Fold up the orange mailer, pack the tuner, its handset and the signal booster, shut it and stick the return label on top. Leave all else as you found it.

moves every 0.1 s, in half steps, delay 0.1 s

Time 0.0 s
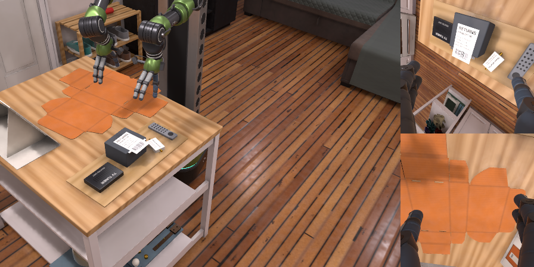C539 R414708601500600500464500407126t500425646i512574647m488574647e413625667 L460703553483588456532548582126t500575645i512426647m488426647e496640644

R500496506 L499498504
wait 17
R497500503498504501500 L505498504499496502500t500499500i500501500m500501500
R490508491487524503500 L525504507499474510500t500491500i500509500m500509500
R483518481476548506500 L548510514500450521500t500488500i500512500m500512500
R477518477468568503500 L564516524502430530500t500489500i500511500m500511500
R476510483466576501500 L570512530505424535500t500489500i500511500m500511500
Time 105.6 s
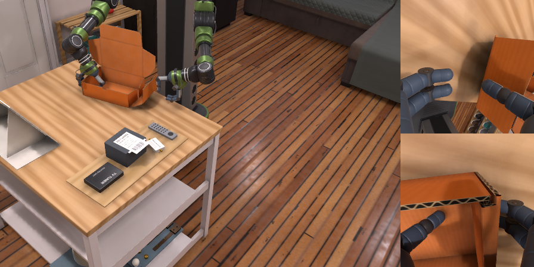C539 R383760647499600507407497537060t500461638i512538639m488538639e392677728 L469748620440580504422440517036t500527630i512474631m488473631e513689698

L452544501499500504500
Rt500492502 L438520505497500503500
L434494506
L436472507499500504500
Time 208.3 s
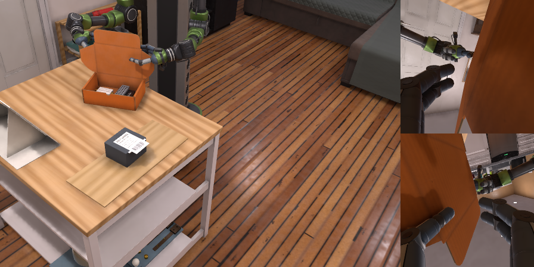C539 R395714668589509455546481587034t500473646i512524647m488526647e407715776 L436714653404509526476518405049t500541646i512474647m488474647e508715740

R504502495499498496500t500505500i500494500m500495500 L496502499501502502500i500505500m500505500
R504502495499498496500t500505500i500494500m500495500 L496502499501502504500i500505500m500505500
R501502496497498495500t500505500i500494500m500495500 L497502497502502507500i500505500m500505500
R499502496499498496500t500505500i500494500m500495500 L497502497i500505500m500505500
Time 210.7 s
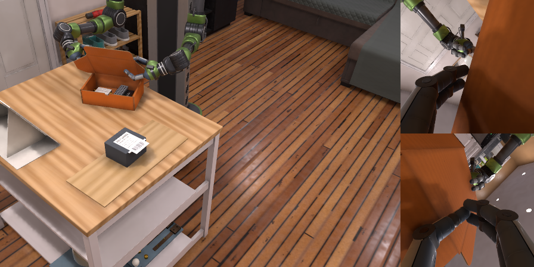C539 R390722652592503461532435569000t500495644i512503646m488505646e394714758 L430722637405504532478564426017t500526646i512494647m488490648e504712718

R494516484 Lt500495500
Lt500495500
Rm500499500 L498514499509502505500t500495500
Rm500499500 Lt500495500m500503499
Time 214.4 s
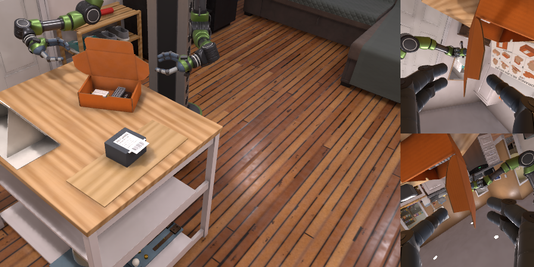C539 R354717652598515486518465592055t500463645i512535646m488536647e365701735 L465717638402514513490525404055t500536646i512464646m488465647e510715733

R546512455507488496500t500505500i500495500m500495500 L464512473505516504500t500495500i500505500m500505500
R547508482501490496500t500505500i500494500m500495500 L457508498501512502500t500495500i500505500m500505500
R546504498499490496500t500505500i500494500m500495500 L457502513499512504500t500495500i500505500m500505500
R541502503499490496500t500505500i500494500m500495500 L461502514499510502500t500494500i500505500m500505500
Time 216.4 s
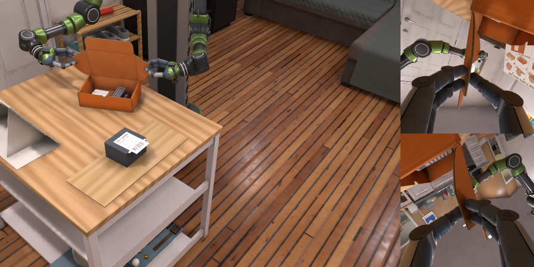C539 R368720643600510500504460592002t500489646i512505646m488511647e367697726 L453720634405509530473527407001t500510646i512492647m488490647e509713721

Ri500486493m500483492 Lt500482491i500509495m500513495
Rt500518490 Lt500477487i500514492m500518493
Lt500479488i500515492m500516493
Rt500517491 Lt500480489
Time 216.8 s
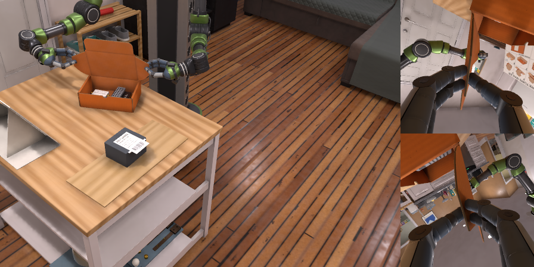C539 R368720643600510500504460592000t500492644i512504645m488509646e367697726 L453720634405509530473527407000t500507645i512493646m488492646e509713721

hold
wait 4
R503498505
R506498510 L501498502500502500500
R507498521498502499500 L503498505502506501500
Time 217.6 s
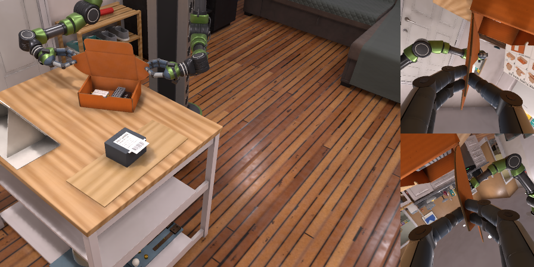C539 R368720643599510500504460592000t500491644i512504645m488509646e367697726 L453720634405509530473527407000t500507645i512493646m488492646e509713721

R510498532499504498500 L504496507502510501500
R514498546497504497500 L506498510504514499500m500517492
R519500557497506497500 L507498512504516499500
R523502567495506496500 L507500512504518499500
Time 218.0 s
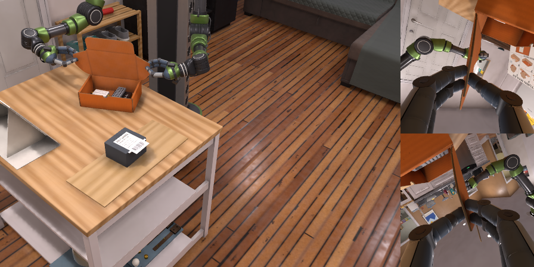C539 R369720648600509498505461592000t500492643i512504645m488509646e369701730 L454720635407508536468528410000t500507645i512493646m488492646e509712719

R524502571495506496500 L506500514506520500500
R524502571495506496500 L504500516506520500500
R523502567495504496500 L504500516506520500500
R521502558494504498500 L503500513504518499500
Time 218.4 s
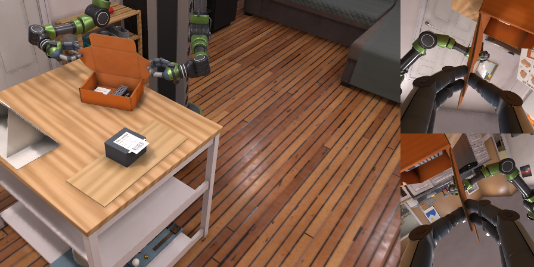C539 R372720659600508494508464593000t500492643i512504645m488509646e376707741 L455720637411507546458531414000t500506645i512494646m488491646e509711714

R520504547494504498500 L501502511504516499500t500481490m500519491
R515504535 L499504510
R512506524 L500504508502506499500
hold
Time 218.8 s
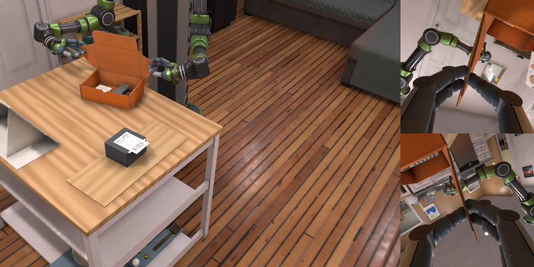C539 R374719666599507491511467594000t500493643i512505646m488509646e381710748 L455720639415506553451532419000t500506645i512494646m488490647e509710710

Rt500515493m500483492
hold
hold
Lt500482491i500513494m500520490
hold
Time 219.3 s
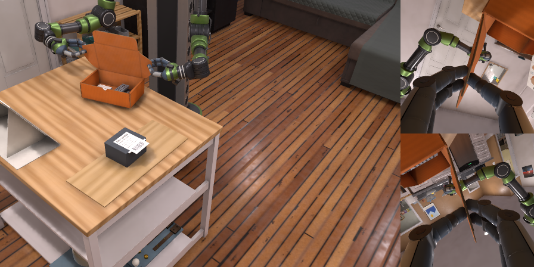C539 R374720667599506491510467594000t500493643i512505646m488509646e382711749 L455720639416506554451532419000t500506645i512494646m488490647e509710710

R506504500t500513495i500486494m500484493 L498502499t500484492i500512495m500519491
R504504495501498498500t500512495i500487494m500485493 L497502497t500485492i500511495m500518491
R502504484502496499500t500511496i500488495 L496502491502498499500t500486493i500510495
R501504475502494499500m500486494 L496500486i500509496m500517492
R499502468502492499500t500510496 L494500484504496499500t500486494
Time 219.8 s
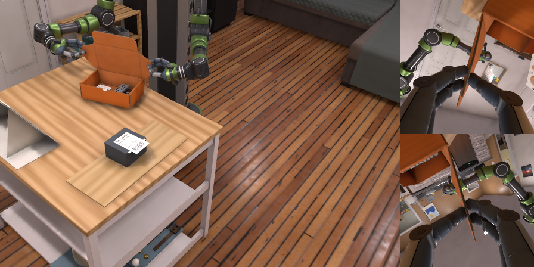C539 R373720665600506492509467594000t500492643i512505646m488509646e381710748 L455720638416506553451533419000t500507645i512494646m488491646e509709709

R499502466502492499500i500489495m500487494 L494500484t500487494
R501502467501490498500 L492500483504500501500
R504502472501490498500 L490502485502504501500
R505502474499490496500 L486502484501508502500
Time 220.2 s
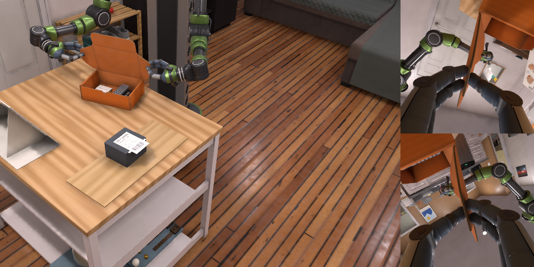C539 R373720659600505498504466594000t500492644i512505646m488509646e377708742 L454720635415505553452534419000t500507645i512494646m488491646e509709707

R507504475499490496500 L482504484501510502500
R509504476499492496500 L479504486501508502500
R512504479 L480506490
R512502487500498500500 L483504493i500508497m500516493
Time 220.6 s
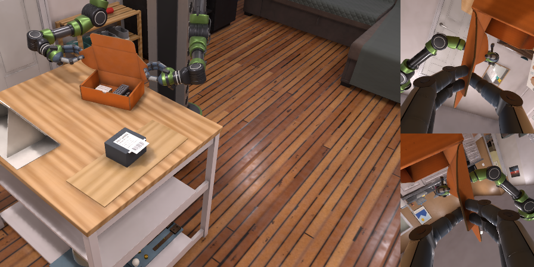C539 R373721655600503503498466594000t500491645i512505646m488509646e373705736 L452721632418503557447534422000t500508645i512494646m488491646e508706701

Ri500491496m500488494 Li500507497
L493500502500500500500
R506500500i500491497
hold
hold
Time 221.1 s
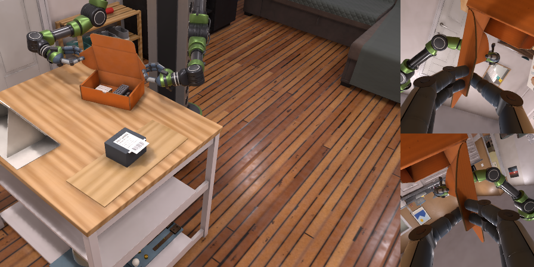C539 R374721654600503504497466594000t500490645i512505645m488509646e373704734 L451721631418503558446534423000t500508646i512494645m488491646e508705699

hold
R510500493m500489495 L490500499
R512500487t500511495i500492497m500490496 L483500495t500487494i500505498m500514493
R518502482i500493497 L477502493t500488495i500504499m500514494
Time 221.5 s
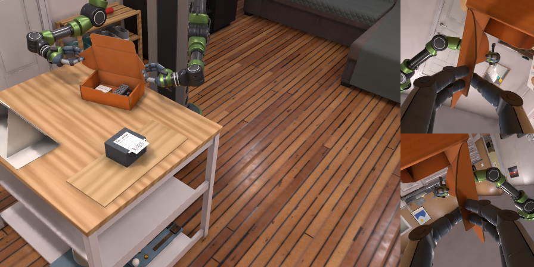C539 R374722653600503504497466594000t500490645i512505646m488509646e373704734 L450722630418503558446534423000t500509646i512494645m488491646e508705698

R519502483t500511495i500494498m500491496 L476502495i500503499
R518502486 L482502499m500513495
Ri500492497m500492497 Lt500485493i500506497m500510497
Rm500492498
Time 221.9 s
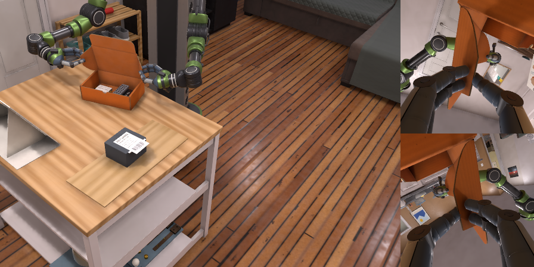C539 R375722651600502504497466594003t500487646i512505645m488509645e372703732 L448722629419502558446533423001t500511647i512494646m488491645e507703696

Ri500493497
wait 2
R508502492t500510495i500497499m500496499 L488502499499496498500t500489494i500502499m500506499
R508504486501506502500t500495499i500512502m500510502 L486504492499494496500t500506498i500487501m500491501
R509504482501508504500t500478500i500524502m500522502 L482504491499492496500t500520499i500476502m500475502
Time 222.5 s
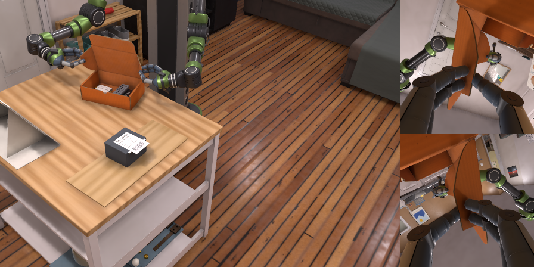C539 R375722650600502505496466594004t500486646i512506645m488509645e372702732 L448722628419502558446533423002t500511647i512493645m488490645e507703696

R511504484499510504500t500473500i500530502m500528502 L483504493497492495500t500526500i500471502m500470501
R510502488498510506500t500475500i500527500m500529500 L485504496495490496500t500527500i500476501m500474500
R511502489496514507500t500487499i500526497m500523498 L487502496493486496500i500478498m500484498
R513502489495520509500i500519497m500511499 L485502496491480495500i500483498m500494499
